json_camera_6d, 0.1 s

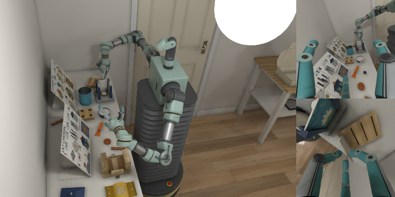R -364 -227 2284, -9 75 65, -44 -62 65, 22, tips 0 -19 146, 16 9 146, -16 10 146. L -229 89 1596, -43 -56 71, 89 -39 23, 142, tips 0 82 147, 71 -41 147, -71 -41 147. Base. Camera 1491, 9 -76 -65
{"right": {"position": [-0.364, -0.227, 2.284], "rotation": [-0.895, 0.223, -0.387, -0.437, -0.618, 0.654], "gripper": 0.022, "thumb": [0.000, -0.019, 0.146], "index": [0.016, 0.009, 0.146], "middle": [-0.016, 0.010, 0.146]}, "left": {"position": [-0.229, 0.089, 1.596], "rotation": [-0.140, -0.730, -0.669, 0.892, -0.386, 0.234], "gripper": 0.142, "thumb": [0.000, 0.082, 0.147], "index": [0.071, -0.041, 0.147], "middle": [-0.071, -0.041, 0.147]}, "base": [0.000, 0.000, 0.000]}

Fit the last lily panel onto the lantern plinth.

{"right": {"position": [-0.364, -0.225, 2.285], "rotation": [-0.894, 0.223, -0.388, -0.437, -0.618, 0.653], "gripper": 0.022, "thumb": [0.000, -0.019, 0.146], "index": [0.017, 0.009, 0.146], "middle": [-0.016, 0.010, 0.146]}, "left": {"position": [-0.229, 0.088, 1.596], "rotation": [-0.140, -0.729, -0.670, 0.892, -0.386, 0.234], "gripper": 0.142, "thumb": [0.000, 0.082, 0.147], "index": [0.071, -0.041, 0.147], "middle": [-0.071, -0.041, 0.147]}, "base": [0.000, 0.000, 0.000]}
